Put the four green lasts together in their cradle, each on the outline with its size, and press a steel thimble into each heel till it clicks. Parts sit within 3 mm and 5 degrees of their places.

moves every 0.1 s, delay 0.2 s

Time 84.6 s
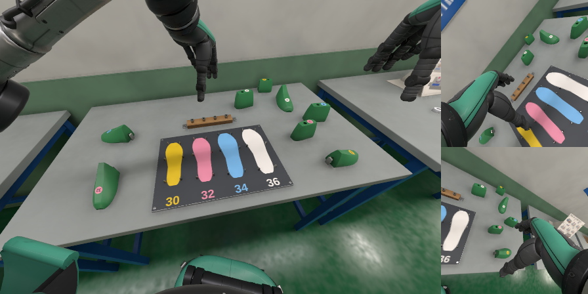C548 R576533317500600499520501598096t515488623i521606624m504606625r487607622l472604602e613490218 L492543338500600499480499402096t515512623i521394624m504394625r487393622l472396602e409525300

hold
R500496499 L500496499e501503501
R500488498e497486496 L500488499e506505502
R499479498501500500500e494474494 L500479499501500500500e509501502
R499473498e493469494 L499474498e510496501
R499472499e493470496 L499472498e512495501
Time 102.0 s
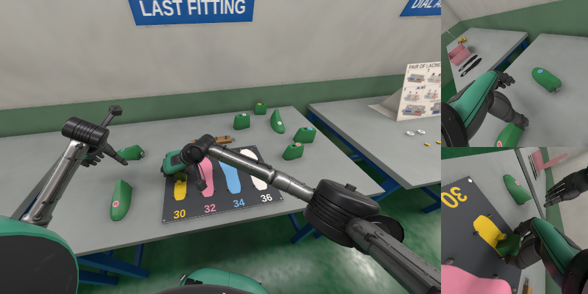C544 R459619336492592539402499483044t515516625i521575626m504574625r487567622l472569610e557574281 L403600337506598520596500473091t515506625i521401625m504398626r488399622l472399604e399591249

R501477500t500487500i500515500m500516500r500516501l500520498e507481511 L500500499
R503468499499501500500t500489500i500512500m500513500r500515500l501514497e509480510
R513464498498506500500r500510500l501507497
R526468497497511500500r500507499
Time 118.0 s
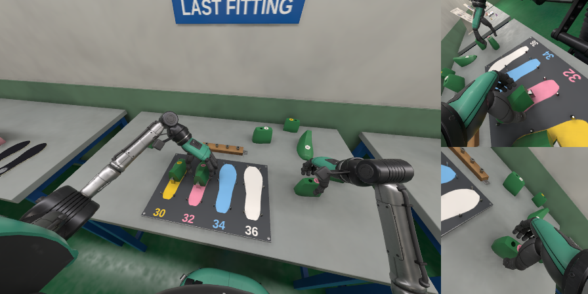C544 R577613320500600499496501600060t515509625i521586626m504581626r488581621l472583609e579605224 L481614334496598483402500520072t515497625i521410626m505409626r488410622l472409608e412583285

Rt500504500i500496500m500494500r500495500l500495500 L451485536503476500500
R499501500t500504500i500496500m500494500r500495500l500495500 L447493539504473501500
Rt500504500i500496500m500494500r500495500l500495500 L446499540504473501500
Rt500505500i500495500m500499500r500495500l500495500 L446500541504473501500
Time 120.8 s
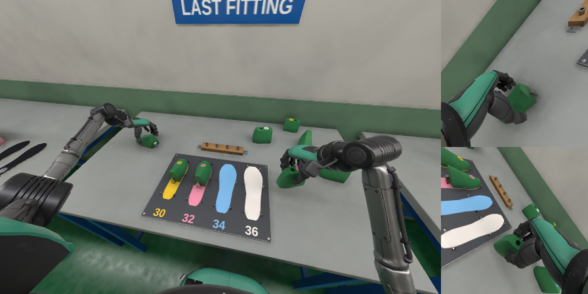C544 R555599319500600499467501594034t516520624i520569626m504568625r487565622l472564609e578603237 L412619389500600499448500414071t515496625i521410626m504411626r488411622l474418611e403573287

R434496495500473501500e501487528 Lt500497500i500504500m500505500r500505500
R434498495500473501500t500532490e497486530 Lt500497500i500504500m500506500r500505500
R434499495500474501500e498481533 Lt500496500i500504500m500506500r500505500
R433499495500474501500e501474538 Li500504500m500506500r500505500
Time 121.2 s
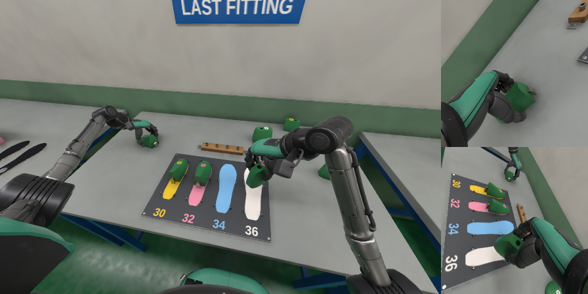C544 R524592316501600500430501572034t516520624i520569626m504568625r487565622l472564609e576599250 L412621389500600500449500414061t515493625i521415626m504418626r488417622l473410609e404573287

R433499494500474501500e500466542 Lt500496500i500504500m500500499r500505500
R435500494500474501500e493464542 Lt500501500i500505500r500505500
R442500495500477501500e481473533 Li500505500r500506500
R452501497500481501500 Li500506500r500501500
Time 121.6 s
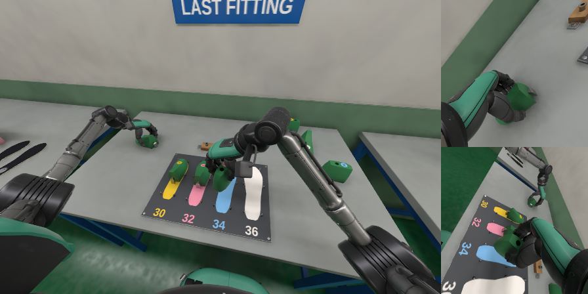C544 R501592315502600499411502545034t516520624i520569626m504568625r487565622l472564609e575588265 L412621389500600500449500414054t515490625i521419626m504422626r488422622l473410609e404573287

R468506498500487502500 Li500506500
R483513499500493502500 Li500501500r500501499
R494523499 Lt500487499i500505499m500503500r500502499
R499528500 Lt501475497i500511497m500506499r500503499l500501500
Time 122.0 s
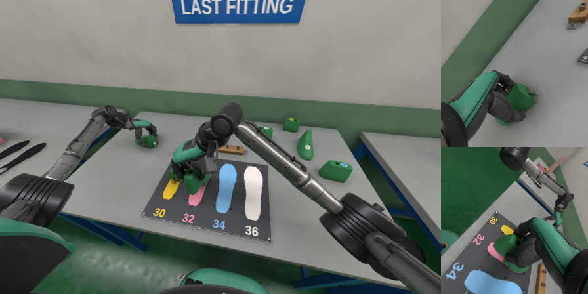C544 R479592313502600499401502516034t516520624i520569626m504568625r487565622l472564609e566580275 L412621389500600500449500414054t515492625i521425626m504421625r488426622l473410609e404573287

R501526500 Lt502468494i500516496m500508498r500504499
R500517500 Ll500501500
R499508499 Lt502469494i499520496m501509499l500502501
hold
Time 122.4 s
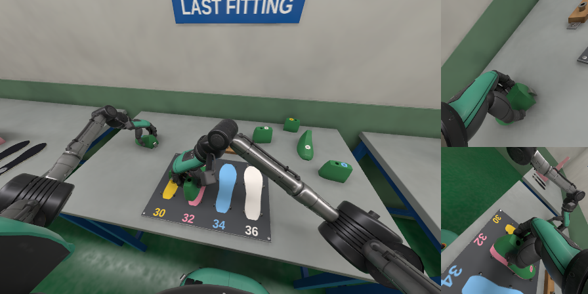C544 R476603313501600499401501513034t516520624i520569626m504568625r487565622l472564609e566584272 L412621389500600500449500414049t516489624i521425625m504424625r488426621l473411609e404573287

Ri500482495r500494498
Ll500499500
hold
hold
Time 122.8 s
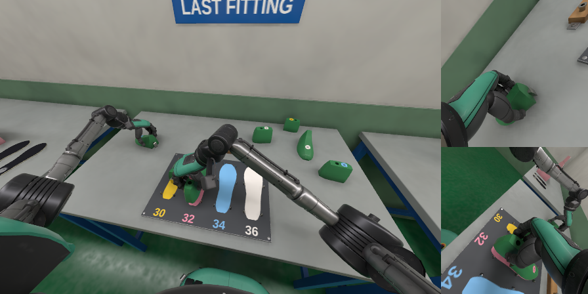C544 R476606313500600499401500513034t516520624i521569626m504568625r487565622l472564609e567585271 L412621389500600500448500414048t516489625i521426626m504425625r488427621l473413610e404573287

hold
L500501499
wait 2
R500500501
R501500502
R501500504
R501500505501499499500t499531491m500492498r501494498
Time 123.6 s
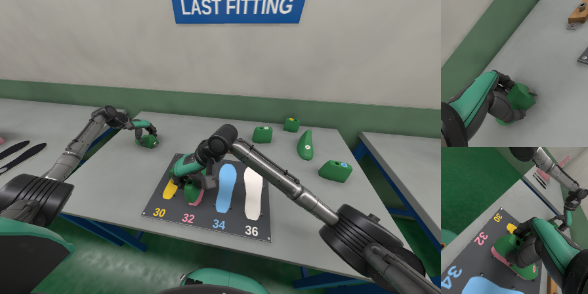C544 R476606313500600499401500513034t516520624i521569626m504568625r487565622l472564609e567585271 L412621389500600500449500414048t516489625i520426626m504425625r488427621l473412610e404573287

R500501504
R500503502
R500505501 Lt501469493i500519495m500508497
R500505500
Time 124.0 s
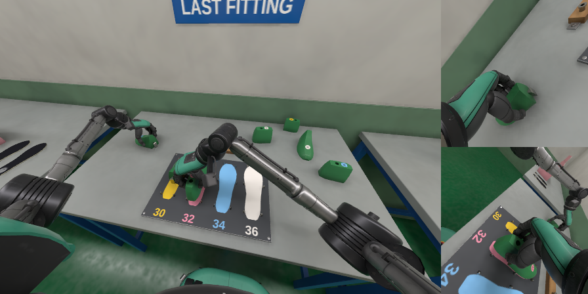C544 R476606315501600500401501512034t515520625i521569626m504568625r487565622l472564609e566584272 L412621389500600500449500414048t516489625i520426626m504425625r488427621l473412610e404573286

R500505500
R500505500
R501505500
R501505500
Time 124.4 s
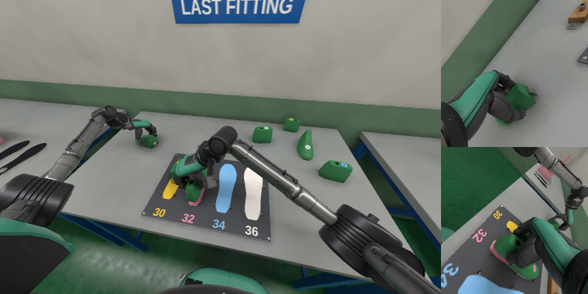C544 R476609315501600500401501512034t515520625i521569626m504568626r487565622l472564609e566585271 L412621389500600500449500414048t516489624i521426626m504425625r488427621l473412610e404573286

R500506500
R500506500
R500505499
R500505499
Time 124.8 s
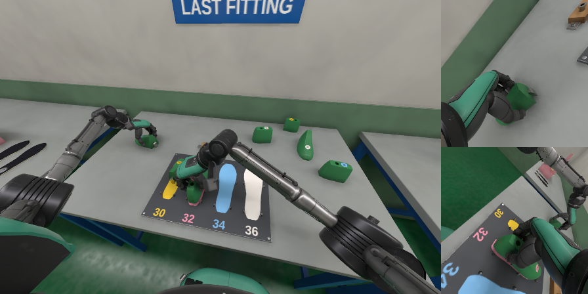C544 R476611315501600500401501512034t515520625i521569626m504568626r487565622l472564609e567586271 L412621389500600500449500414048t516489624i521426626m504425625r488427621l473412610e404573287

R500505500
R500505500
R500504500
R500504500
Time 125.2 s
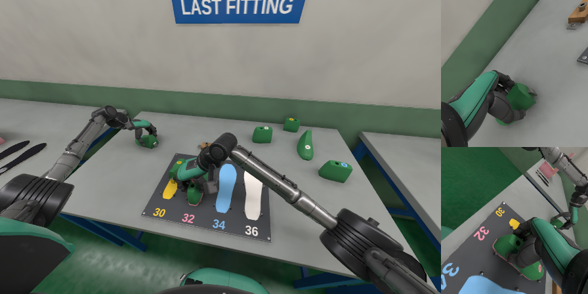C544 R476614315501600500401501512034t515520625i521569626m504568626r487565622l472564609e567587270 L412621389500600500449500414048t516489624i521426626m504425625r488427621l473412610e404573286

R500503500
hold
hold
Rt500517497i500491498m500496499r500497499
Rt501500500i500499500m500499500r500499500
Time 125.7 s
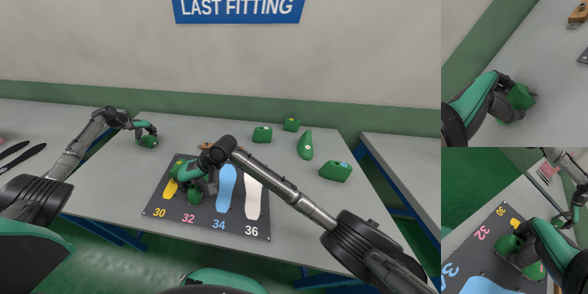C544 R476615315501600500401501512034t515519625i521569626m504568626r487566622l472564609e567587269 L412621389500600500449500414048t516489624i521426626m504425625r488427621l473412610e404573287

Rt500499500i500501500m500501500r500501500l500501500
Rt500499500i500502500m500502500r500502500l500502500 L500499500
Rt500499500i500502500m500503500r500503500l500503500 L500495500
R500499500t500498500i500503500m500503500r500503500l500504500 L501487499
R500494500t500494500i500508500m500508500r500510500l500511500 L506475497500502500500
R500487499t500491499i500512499m500513499r501511500l500519500 L513465492500505500500
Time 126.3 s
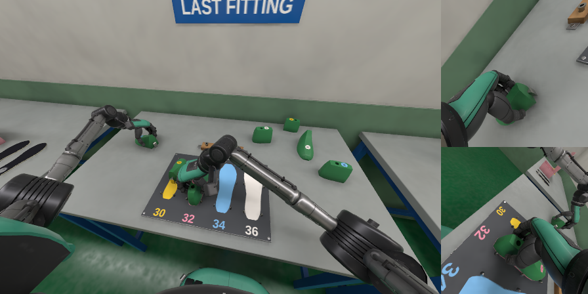C544 R476615315501600500401501512040t515517625i521571626m503571626r487568622l472566609e567587269 L412620388500600499448499414048t516489624i521426626m504425625r488427621l473412610e404573286

R501476499t500488500i500516500m500515500r501515500l499521499 L527460484501510500500
R504468500500501500500t500490500i500513500m500513500r500513500l501516498 L540462475501515501500
R514467502500505500500t500494500r500512499 L551471468500519501500
R528473504500510500500 L556480465500521500500
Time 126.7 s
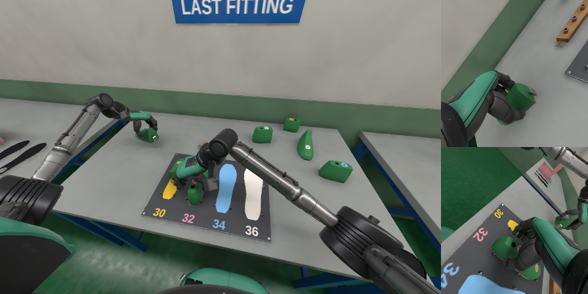C544 R477608315501600500401501512065t515506625i521586626m503585625r488582622l471587609e567586271 L420607384500600501440500420048t516488624i521426626m504425625r488427621l473412610e400572284

R545484507499516500500l500501500 L558490464500522500500
R557493510499521500500r500501500l500501500 L559496464500522500500
R564498511500524500500 L559499464500522500500
R566499511500524500500 L559499464500522500500t500469494m500508498
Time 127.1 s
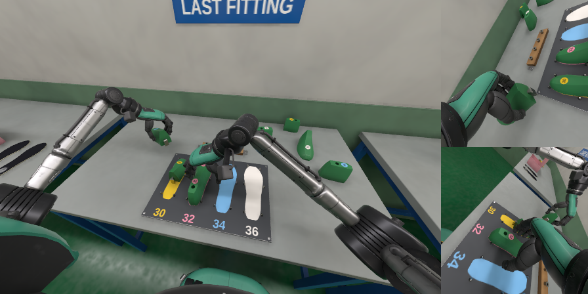C544 R490599317501600500404501529074t515502624i521591626m503591626r488592621l472593608e574584270 L442600370498600502419500441048t516488624i521426626m504425625r488427621l473412610e398573280

R566500511500524500500 L558500464500522500500
R566500511499524500500 L558500464500521499500
R566500511499524500500 L557499465500521499500
R566500512500524499500 L557499465500522500500
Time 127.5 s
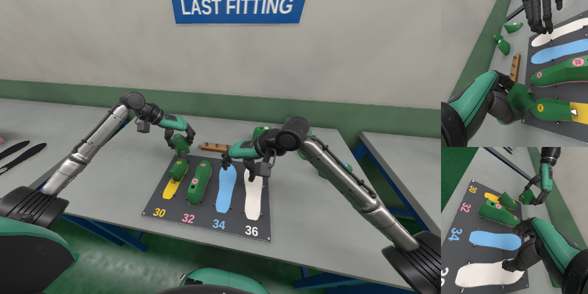C544 R514599321500600500417500556074t515502624i521591626m503591626r488592621l472593608e592585259 L463600357498600503406499465048t515489624i521426626m504425625r488427621l473412610e401577281

R566500512500524499500 L558499464500522500500
R566501511500524499500 L557499464501521499500
R566500511500524500500 L553501467501520499500
R566500511500525500500 L547505471501518500500
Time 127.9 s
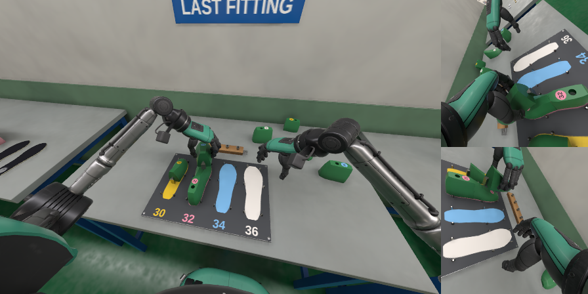C544 R545599326500600499445501584074t515502624i521591626m503591626r488592621l472593608e604582246 L489600340500600504400500499048t515489624i521426626m504425625r488427621l473412610e410581285

R566500511500525500500 L534514479500513500500
R565500511500524499500 L520521487500507499500
R565500511500524499500 L508521494500503499500
R565501512500524499500 L501516498
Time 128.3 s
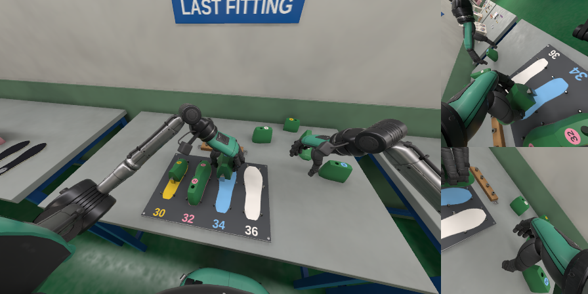C544 R569599330499600499473500596074t515502624i521591626m503591626r488592621l472593608e612578236 L505602330500600505402499520048t515489624i521426626m504425625r488427621l473412610e420584289

R563507511500523500500 L499508500
R559512510500522500500 Lt502469494r501503500
R545515507500517499500 L500500500
R529513505500511499500
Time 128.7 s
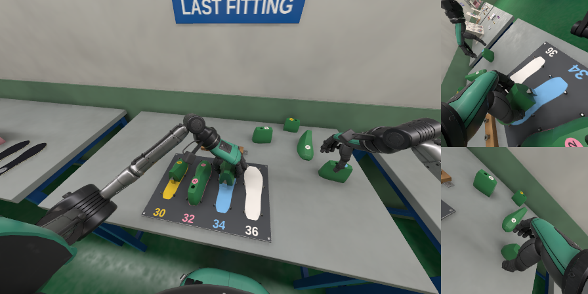C544 R596600335499600499507501600074t515502624i521591626m503591626r488592621l472593608e616574232 L508609328501600505403500523048t515489624i521426626m504425625r488427621l473412610e421586287

R513508502500505499500
hold
R500500500
hold
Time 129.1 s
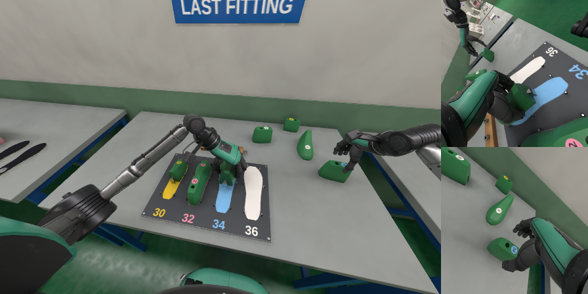C544 R610605337499600499525501597074t515502624i521591626m503591626r488592621l472593608e616575232 L508610328501600505403500523048t515489624i521426626m504425625r488427622l473412610e421587287

hold
L500503500
L500507500500499500500
L500509500t503468494r500504499
L500509500499499500500
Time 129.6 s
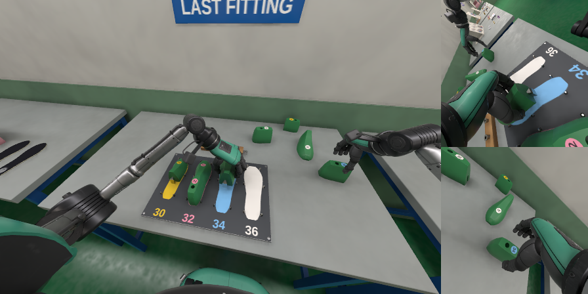C544 R610605337500600499525501597074t515502624i521591626m503591626r488592621l472593608e616575232 L508610328502600505403500522048t515489624i521426626m504425625r488427622l473412610e421587286

L500510500
L500510500
L500509499
L500507499501500500500
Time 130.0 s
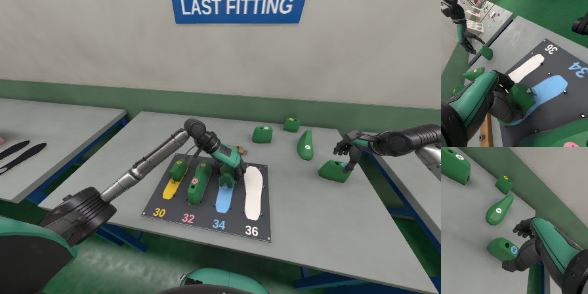C544 R610605337500600499525501597074t515502624i521591626m503591626r488592621l472593608e616575232 L508614328501600504402501521048t516489625i521426626m504425625r488427621l473412610e421588285

L500506500
L500504500
L500503500
hold
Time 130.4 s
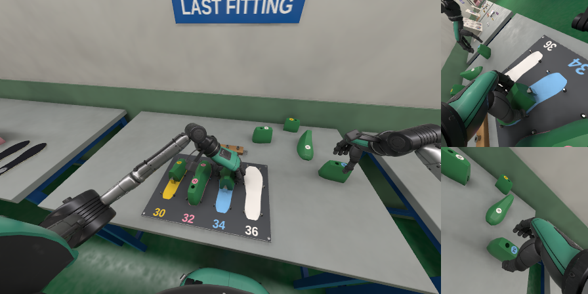C544 R610605337500600499525501597074t515502624i521591626m503591626r488592621l472593608e616575232 L508617328501600504402500521048t516489625i521426626m504425625r488428621l473412610e421589284

hold
R500503500t500503500i500499500m501497500r500497500l500498501 Lt501476496i499515497m500506499r500502500
R500507500t500505500i500497500m501495500r500495500l500496501 Lt500492499i500505499m500502499r500501500
R500512499t500505500r500495500l500495501 Lt500501500i500499500m500499500r500499500
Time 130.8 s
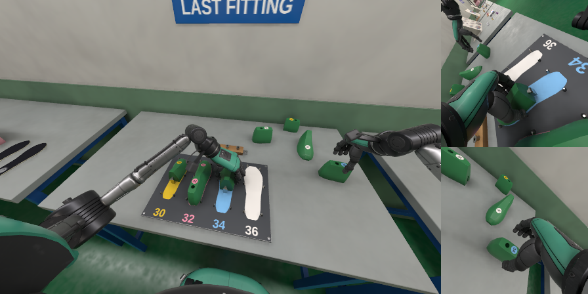C544 R610605337500600499525501597074t515502624i521591626m503591626r488592621l472593608e616575232 L508619328501600504402500521048t516489625i521426626m504425625r488428621l473412610e421589284

R500515499t500505500i500497500m500495500r500495500l500495501 Lt500501500i500499500m500499500r500499500
R499518500501501500500t500505500i500497500m500495500r500495500l500494500 Lt500501500i500498500m500498500r500498500l500498499
R499518500t500505500i500497500m500495500r500495500l500495500 L499499500t500501500i500498500m500497500r500497500l500497499
R499514500t500504500i500497500m500495500r500495500l500496500 L499494500t500504500i500493500m500494500r500492500l500493498
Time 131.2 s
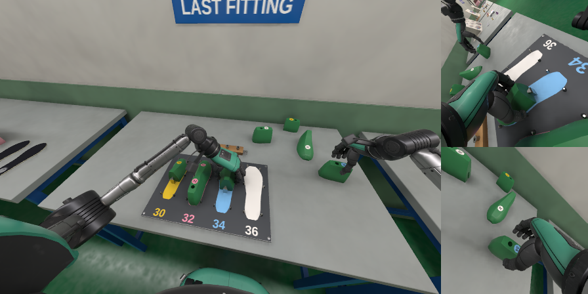C544 R610610337500600499525501597065t515507624i521588626m504585626r488586621l472588609e615576231 L508619328501600504402501521052t516491625i521424626m504424625r488427621l473412610e421589284

R500509500t500504500i500496500m500495500r500495500l500495500 L499487500500499500500t499508500i500488500m500489501r500486500l499488495
R500505500t500504500m500494500r500495500l500495500 L498476505500497499500t499511500i500484500m500485501r500484501l500491496
Rt500504500i500496500m500495500r500495500l500496500 L495467512501492498500t499510500i500486500m500486500r500485500l499490495
Rt500504500i500496500m500494500r500495500l500495500 L489464526503484497500t500505499i500492499r500490500
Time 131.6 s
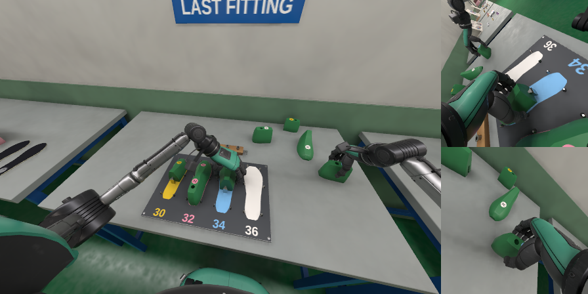C544 R610616337500600500525500597054t515512624i521584626m504579626r488580621l473581609e614578230 L507616328501600504402500521063t516495625i521417626m504417625r488418622l473406607e420588284

Rt500504500i500496500m500494500r500495500l500495500 L483467538504476496500t500501500l500496498
Rt500504500i500495500m500494500r500495500l500495500 L480475547506470495500
Rt500504500i500495500m500499500r500495500l500495500 L478485551507467495500l500502501
Rt500499500i500494500r500495500l500495500 L478494553508466495500
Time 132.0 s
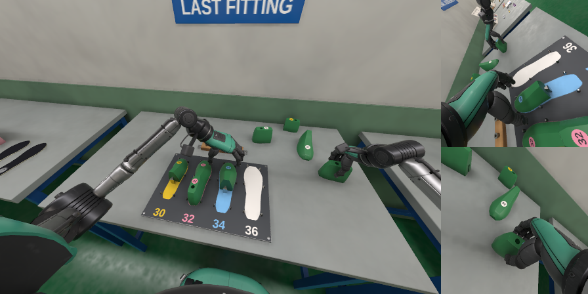C544 R610616337500600500525500597044t515517624i521579626m504572626r488574621l472574609e614578230 L503603339504600508400504500085t515503624i521404625m504404625r488403622l472396603e418585287

Ri500494500r500495500l500495500 L478499554509465496500l500503502
Ri500494500r499500500l500495500 L479501554510465498500l500503502
Ri500493500r500501500l500495500 L479501554510466499500l500503502
Rt500508499i500496499m500497499r500499500l501500500 L480500554510466501500l500503501
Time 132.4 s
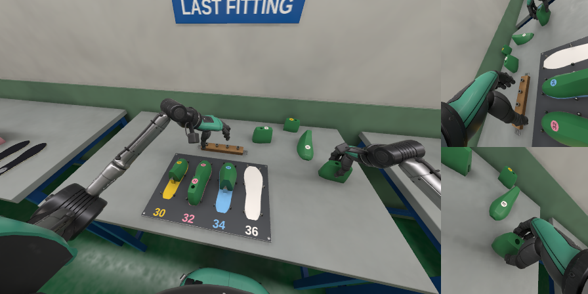C544 R610616337500600500525500597041t515517625i521573626m504572626r488569622l472569609e614578230 L496599358504598518409512460085t515503625i521403625m504403625r488403622l472398604e416585286

Rt501520496i500492497m500494498r500498499l500501500 L480501554510466502500
Rt502531492i499487495m500492497r500496499l500502500 L480501555510466503500
Rt502532491i499484495m500492497r500496499 L480501555510467504500
Ri499483496 L482501554509468505500
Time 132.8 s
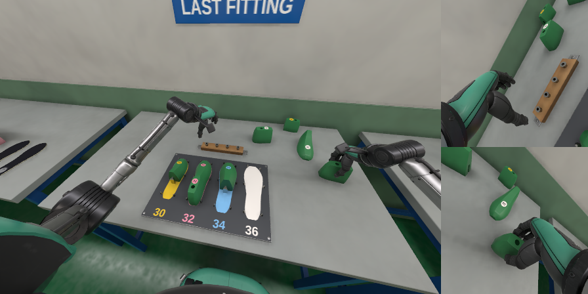C544 R610616337500600500525500597038t515517624i521570626m504570625r487568622l473566609e614578230 L486599384491595531443521420085t515503625i521403625m504403625r488403622l472403606e424585289

Rm500491498l500499500 L484501549508470506500
L488500538506477506500
Ri500482495 L492500524504485505500
L496500512
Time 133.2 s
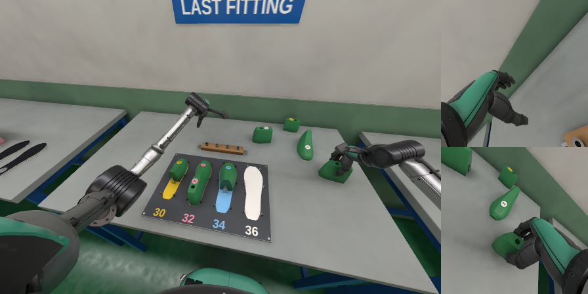C544 R610616337500600500525500597036t516519624i520571625m504570625r487567621l472566609e614578230 L477599406471590532483528406085t515503625i521403625m504403625r488403622l472403605e440580298

L499500504501498501500
hold
hold
R498494499500499500500
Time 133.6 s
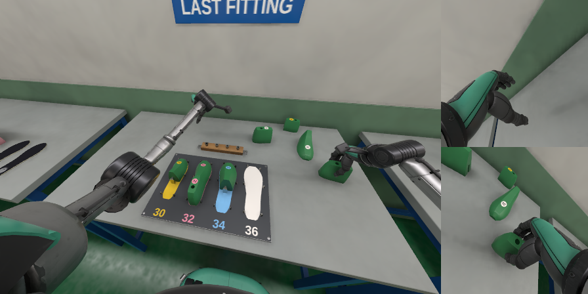C544 R610616337500600500525500597036t516519624i521570626m504569626r487567621l472566609e614578230 L474599413463588531494531405085t515503625i521403625m504403625r488403622l472403605e447575302

R494487498500498500500
R484476496500493500500
R470467492500486500500
R454460487500479500500
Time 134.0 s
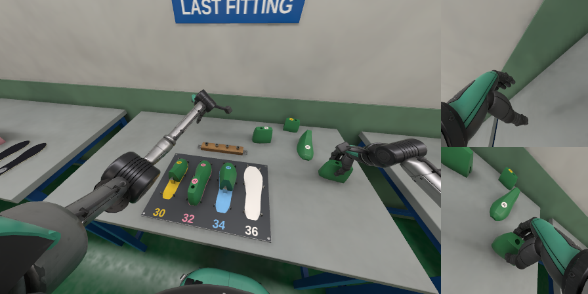C544 R609615337500600500525500597036t516519624i521570626m504569626r487567621l472566609e614577229 L475599413463588531494531405085t515503625i521403625m504403625r488403622l472403605e447575302

R444459483500475500500
R438463482500473500500
R437470482499472500500t500530492m501491497r501496499
R437480482499471501500
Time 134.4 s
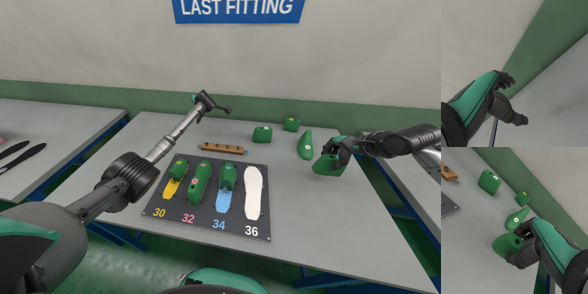C544 R592600332500600500498500600036t516519624i521570626m504569626r487567621l472566609e616574230 L475599413463587531494531405085t515503625i521403625m504403625r488403622l472403605e447575302

R437489482499471501500
R437496482500472501500
R436498482500472501500
R436499482500472501500
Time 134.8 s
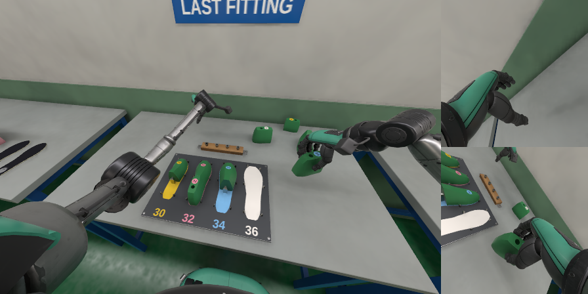C544 R569591326500600500464500593036t516519624i521570626m504569626r488567622l472566609e614575236 L475599413463587531494531405085t515503625i521403625m504403625r488403622l472403605e447575302

R437498483500472501500
R437499483500472501500
R437499482500472500500
R438499482500472500500
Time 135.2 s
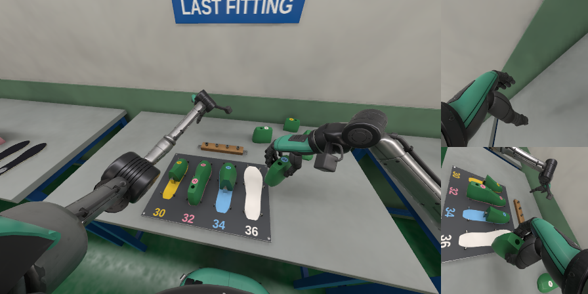C544 R540591318500600500427500568036t516519624i521570626m504569626r488567622l472566609e607579246 L475599413463587531494531405085t515503625i521403625m504403625r488403622l472403605e447575302

R439498483500472501500
R446499485500476501500
R456501487500481501500
R472507492500488501500
